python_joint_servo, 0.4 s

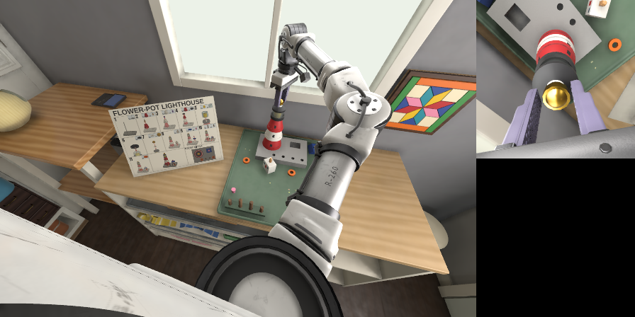R joints 23 103 -93 56 -77 94 149, 895 67 282, 0 0 -100, -91 42 0, 34. Torso joints 671. Base. Camera 242 24 697, 60 20 -78, 32 -95 0
arm.servo_j([0.397, 1.798, -1.632, 0.985, -1.352, 1.648, 2.598])
arm.gripper.move(0.034)
torso.move(0.671)
base.move(0.000, 0.000, 0.000)

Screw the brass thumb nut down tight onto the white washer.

arm.servo_j([0.400, 1.780, -1.597, 0.989, -1.384, 1.662, 1.754])
